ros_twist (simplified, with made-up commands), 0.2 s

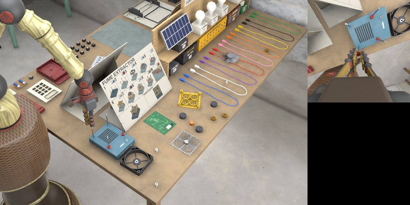R 373 -204 951, -1 0 -100, -5 -100 0, 12. Base. Camera -102 -1406 2323, 41 58 -70, 82 -58 0

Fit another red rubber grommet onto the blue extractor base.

twist: {linear: {x: -0.001, y: 0.003, z: -0.036}, angular: {x: 0.00, y: 0.00, z: 0.00}}
gripper: {position: 0.000}
cmd_vel: {linear: {x: 0.000, y: 0.000}, angular: {z: 0.00}}
